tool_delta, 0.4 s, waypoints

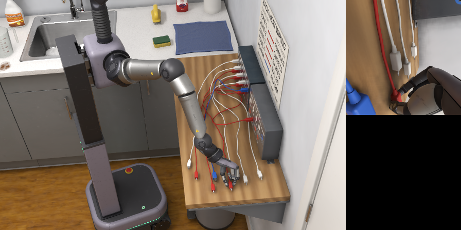R 156 1316 1023, 4 82 -58, 100 0 6, 4, tips 12 26 104, 13 49 106, 6 37 62, -8 34 55. Base. Camera 1328, -4 68 73, 100 5 0

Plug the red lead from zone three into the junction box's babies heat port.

R493501474500500499496t502517494i503483493m500500495r500500496 B500500500
